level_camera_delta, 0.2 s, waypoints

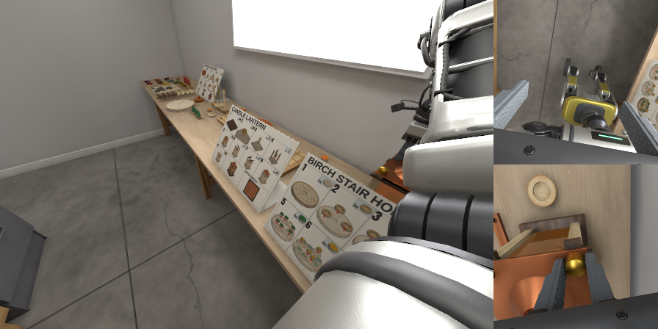R 511 325 437, 0 100 0, 77 0 63, 24. L -277 -43 45, 0 100 0, 82 0 57, 110. Base. Head -35 40. Camera 1371, 0 64 77, 100 0 0

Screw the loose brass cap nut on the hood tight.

R500500501500555500476 L499500500 B501500500
